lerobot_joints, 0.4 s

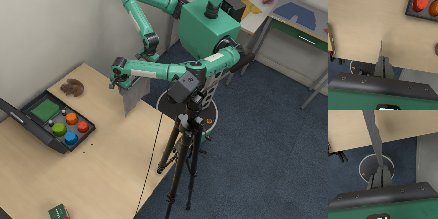R joints 116 22 -110 116 -72 71 68, 460 -32 297, 1 0 -100, 33 -94 0, 2. L joints 107 13 -112 69 -67 80 -111, 698 54 299, -2 0 -100, 33 -94 -1, 2. Torso joints 619. Base. Camera 1129 855 1418, -41 -42 -81, -81 58 11
{"right_j1.pos": 116.2, "right_j2.pos": 22.1, "right_j3.pos": -110.4, "right_j4.pos": 115.9, "right_j5.pos": -72.3, "right_j6.pos": 71.3, "right_j7.pos": 67.5, "right_grip.pos": 2, "left_j1.pos": 107.1, "left_j2.pos": 13.2, "left_j3.pos": -112.4, "left_j4.pos": 68.8, "left_j5.pos": -66.8, "left_j6.pos": 80.3, "left_j7.pos": -110.6, "left_grip.pos": 2, "t1.pos": 619.1, "forward.pos": 0.0, "left.pos": 0.0, "turn_left.pos": 0.0}

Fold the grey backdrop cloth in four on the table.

{"right_j1.pos": 115.2, "right_j2.pos": 21.8, "right_j3.pos": -110.9, "right_j4.pos": 115.4, "right_j5.pos": -72.5, "right_j6.pos": 71.1, "right_j7.pos": 67.2, "right_grip.pos": 0, "left_j1.pos": 106.6, "left_j2.pos": 13.0, "left_j3.pos": -112.8, "left_j4.pos": 68.7, "left_j5.pos": -67.8, "left_j6.pos": 79.2, "left_j7.pos": -110.5, "left_grip.pos": 0, "t1.pos": 619.1, "forward.pos": -0.1, "left.pos": 0.2, "turn_left.pos": 0.0}
